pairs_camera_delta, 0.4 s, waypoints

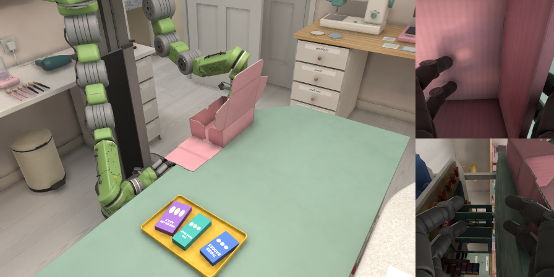R -114 116 1224, 81 -31 50, 1 -84 -54, 50, tips 18 -33 147, 18 33 147, -18 33 147, -18 -33 147. L 127 -85 1347, 7 80 60, 61 -51 60, 77, tips 18 45 147, 18 -47 146, -18 -46 147, -18 45 146. Base. Camera 1517, -3 -82 -57

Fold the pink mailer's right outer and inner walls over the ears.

R: position x=-4 y=-39 z=-32 rotation rx=-0.9 ry=-2.4 rz=+0.2 grip=-27 thumb thumb_x=+0 thumb_y=+15 thumb_z=-3 index index_x=+0 index_y=-19 index_z=-4 middle middle_x=+0 middle_y=-19 middle_z=-4 ring ring_x=+0 ring_y=+19 ring_z=-4 | L: position x=+0 y=+5 z=+5 rotation rx=+1.0 ry=+0.0 rz=-0.3 grip=+4 thumb thumb_x=+0 thumb_y=+0 thumb_z=+0 index index_x=+0 index_y=-4 index_z=+1 middle middle_x=+0 middle_y=+1 middle_z=+1 ring ring_x=+0 ring_y=+0 ring_z=+0 | base forward=+0 left=+0 turn_left=+0.0
